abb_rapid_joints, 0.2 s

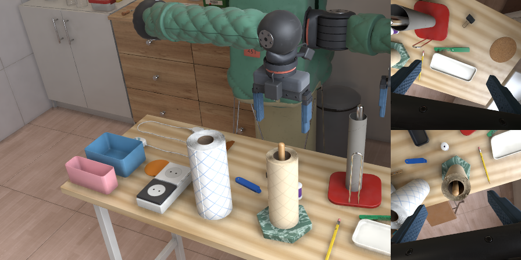R joints 114 -2 -93 61 -67 98 -102, 826 241 312, 0 0 -100, 25 97 0, 102. L joints 101 67 -73 99 99 -116 35, 709 504 291, 0 0 -100, 0 100 0, 110. Torso joints 460. Camera 1717 477 888, -75 -38 -53, -38 92 -12
T_ROB_R: MoveAbsJ [113.9,-1.6,-93.5,61.1,-67.4,97.6,-102.3], vmax, fine, tool0;
T_ROB_R: g_MoveTo 101.6;
T_ROB_L: MoveAbsJ [100.7,66.6,-72.8,99.0,98.7,-115.6,35.0], vmax, fine, tool0;
T_ROB_L: g_MoveTo 110.0;
Set_torso [459.9];

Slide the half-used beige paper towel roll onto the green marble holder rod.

T_ROB_R: MoveAbsJ [115.4,-2.3,-93.5,59.0,-66.3,98.9,-103.4], vmax, fine, tool0;
